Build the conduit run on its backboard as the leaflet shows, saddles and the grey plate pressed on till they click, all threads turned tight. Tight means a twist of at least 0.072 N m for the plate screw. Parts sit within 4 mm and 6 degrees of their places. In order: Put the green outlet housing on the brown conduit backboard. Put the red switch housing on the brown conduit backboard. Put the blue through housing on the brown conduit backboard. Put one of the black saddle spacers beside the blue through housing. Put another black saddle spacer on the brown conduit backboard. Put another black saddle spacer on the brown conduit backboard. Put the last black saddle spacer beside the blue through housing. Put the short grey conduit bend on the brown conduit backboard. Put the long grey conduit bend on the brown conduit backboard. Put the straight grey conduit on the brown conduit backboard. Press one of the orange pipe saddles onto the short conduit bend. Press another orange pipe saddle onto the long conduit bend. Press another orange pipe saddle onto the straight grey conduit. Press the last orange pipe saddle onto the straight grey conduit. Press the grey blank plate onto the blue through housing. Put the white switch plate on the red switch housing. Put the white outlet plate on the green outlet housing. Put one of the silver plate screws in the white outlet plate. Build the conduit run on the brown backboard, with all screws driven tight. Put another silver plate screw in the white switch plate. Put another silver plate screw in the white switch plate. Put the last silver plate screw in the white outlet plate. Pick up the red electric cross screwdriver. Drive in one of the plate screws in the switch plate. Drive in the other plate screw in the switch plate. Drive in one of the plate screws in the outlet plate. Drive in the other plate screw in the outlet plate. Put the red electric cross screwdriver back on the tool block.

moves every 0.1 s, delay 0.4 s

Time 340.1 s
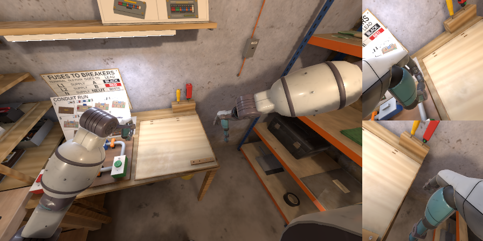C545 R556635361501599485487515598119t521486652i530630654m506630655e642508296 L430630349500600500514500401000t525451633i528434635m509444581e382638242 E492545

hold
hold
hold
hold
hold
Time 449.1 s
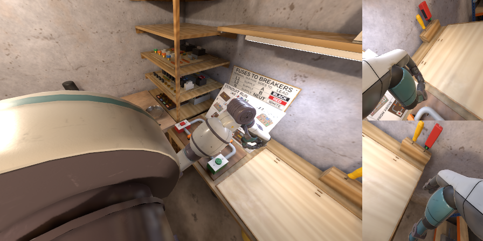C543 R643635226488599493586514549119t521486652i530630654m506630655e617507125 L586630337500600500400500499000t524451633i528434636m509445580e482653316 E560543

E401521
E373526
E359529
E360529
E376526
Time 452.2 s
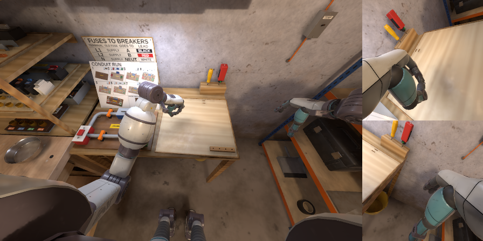C555 R623617330499600498509502600119t521486652i530630654m506630655e664502218 L491646365499600500424500435000t524451633i528434636m509445580e424651267 E506554

R499500501 L504508500
hold
hold
L500500499
hold
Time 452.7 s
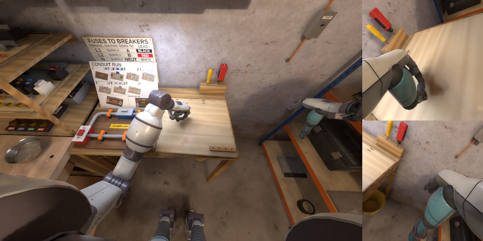C555 R629615328499600500509500600119t521486652i530630654m506630655e660493214 L499658365500600500420500440000t524451633i528434636m509445580e425652265 E506554

hold
L499501500
L499504500
L500506500
L501506500
L501506500
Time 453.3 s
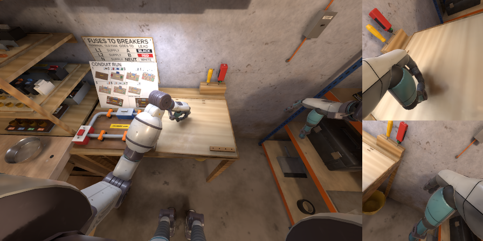C555 R629615328499600500509500600119t521486652i530630654m506630655e660493214 L499658365500600500420500440000t524451633i528434636m509445580e425652265 E506554

L500506500
L499506500
L500500500
hold
hold
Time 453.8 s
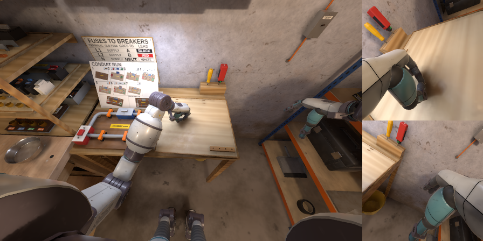C555 R629615328499600500509500600119t521486652i530630654m506630655e660493214 L499660365500600500420500440000t524451633i528434636m509445580e425653264 E506554

hold
hold
hold
L499500500i500503499m500500501
Lt500501500i499498500m500501504
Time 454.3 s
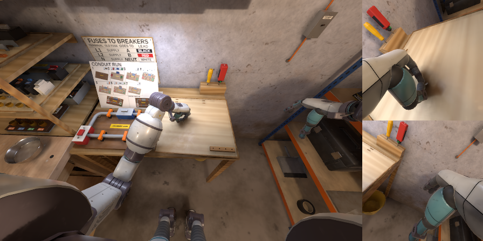C555 R629615328499600500509500600119t521486652i530630654m506630655e660493214 L499661365500600500420500440000t524450633i528435635m509445580e425653263 E506554

Lt500507500i499492500m500500507
L500500500t500510501i499489500m500503507
Lt500508500i499491500m500503506
Lt500504500m500500506
hold
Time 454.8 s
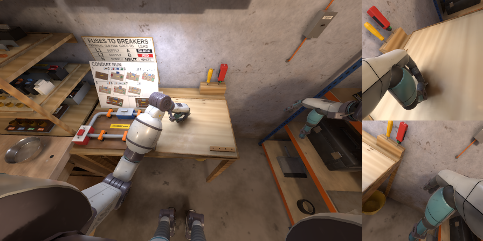C555 R629615328499600500509500600119t521486652i530630654m506630655e660493214 L499661365500600500420500440000t524451633i528434635m509445582e425653263 E506554

hold
L500497500
L500489500
L500483500
L500481500
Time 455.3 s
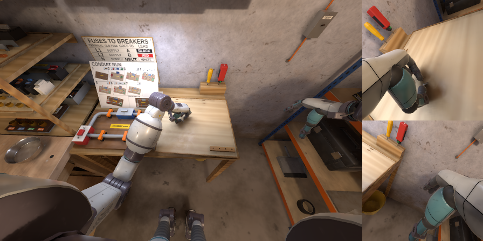C555 R629615328499600500509500600119t521486652i530630654m506630655e660493214 L499661365500600500420500440004t524460633i526423635m509446592e425653263 E506554

L500486500500500501500
hold
L500498500
hold
hold
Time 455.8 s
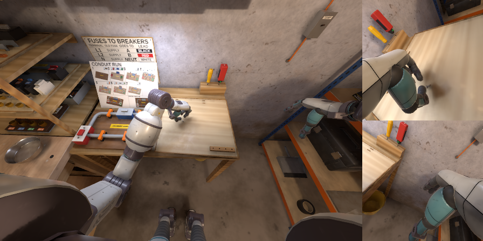C555 R629615328499600500509500600119t521486652i530630654m506630655e660493214 L499655365500600500420500440005t524460633i526423635m509446593e426652266 E506554

L500489500
L500477500
L500465501
L500460500
L500456500
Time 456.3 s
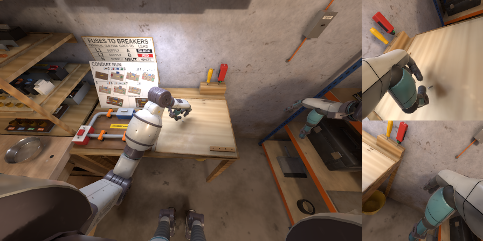C555 R629615328499600500509500600119t521486652i530630654m506630655e660493214 L499653365499600500420500440005t524460633i526423635m509446593e426652267 E506554

L500457500e497486530
L500465501e493486527
L500475501
L500486500
hold
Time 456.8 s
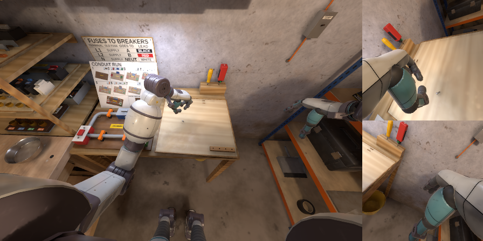C555 R629615328499600500509500600119t521486652i530630654m506630655e660493214 L499634365500600501420500440005t524460633i526423635m509446593e428648275 E506554

hold
hold
hold
hold
L501500500
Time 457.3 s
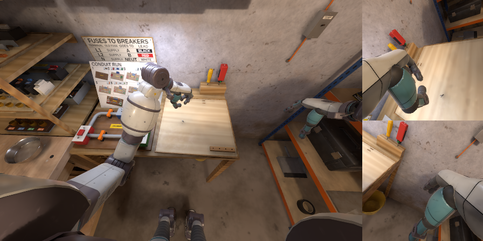C555 R629615328499600500509500600119t521486652i530630654m506630655e660493214 L499625365499600501420500440005t524460633i526423635m509446593e427644284 E506554

L503500500501501499500
L506500499501503498500e496500499
L508501499502504497500e493499499
L510500499503505496500e492499499
L513501498503505495500e492500497
L515500496503506494500e491500497
L516500495504507493500e490500496
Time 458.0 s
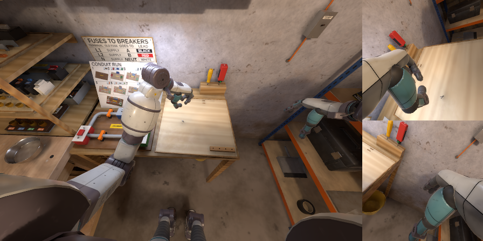C555 R629615328499600500509500600119t521486652i530630654m506630655e660493214 L500625365501600501419501442005t524460633i526423635m509446593e426644283 E506554

L518500494504508492500e489500496
L520499493505509491500e487499496
L522498492505509490500e486498495
L523498489504509489500e485499494
L523497487504509487500e483499494
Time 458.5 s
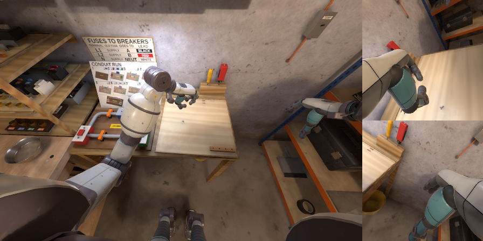C555 R629615328499600500509500600119t521486652i530630654m506630655e660493214 L507625364509599506414511450005t524460633i526423635m509446593e422644283 E506554

L523497486504509486500e481499493
L523496485503508485500e481498493
L523494484502508484500e481497493
L522493482502507483500e479497492
L520492482501506482500e478496491
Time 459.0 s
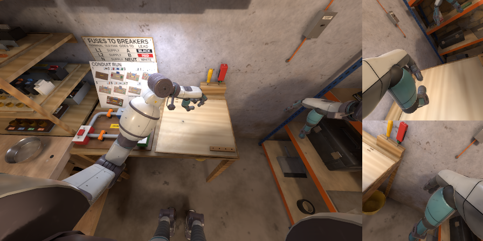C555 R629615328499600500509500600119t521486652i530630654m506630655e660493214 L519624359527596511411529466005t524460633i526423635m509446593e415643281 E506554

L518491482500505481500e478496490
L515489484500503480500e478496490
L512487486499501479500e478496491
L509484488499500478500e479495492
L506480493499498478500e481494492
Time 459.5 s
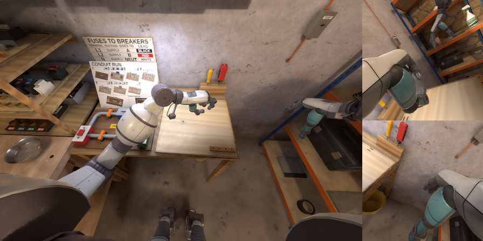C555 R629615328499600500509500600119t521486652i530630654m506630655e660493214 L532620351552585510418553479005t524460633i526423635m509446593e405641278 E506554

L502478499498495478500e483494493
L499476506498492478500e486495494
L496477513498489480500e489497495
L493476520498486482500e493498496
L490477525497484484500e496499497
